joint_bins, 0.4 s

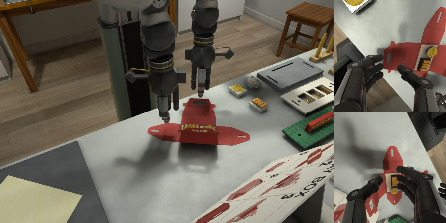R joints 105 33 -115 118 -66 3 29, 454 -127 100, 2 6 -100, -81 58 2, 30, tips 0 -26 145, 23 23 147, 0 23 147, -23 22 146. L joints 99 20 -114 128 -65 -15 -21, 382 43 66, 14 -10 -98, 80 -58 17, 30, tips 0 25 145, 23 -24 147, 0 -23 147, -23 -23 147. Torso joints 705. Base. Camera 921 -387 577, -65 36 -67, 51 86 -2

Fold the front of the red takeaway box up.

101 128 118 118 145 102 116 61 128 128 128 128 128 128 128 128 128 128 128 128 117 125 121 123 132 115 124 61 128 128 128 128 128 128 128 128 128 128 128 128 128 128 128 128
